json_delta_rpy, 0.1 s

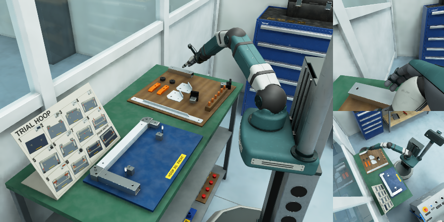R 480 -682 920, 71 -14 -69, -32 -94 -14, 49, tips 15 15 124, 21 79 125, 4 79 125. Base. Camera 247 1079 1746, 17 -82 -55, -98 -20 1

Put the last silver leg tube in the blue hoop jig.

{"arm": {"position": {"x": 6.6, "y": -9.6, "z": 0.2}, "rotation": {"roll": -0.1, "pitch": 0.2, "yaw": 0.1}}}
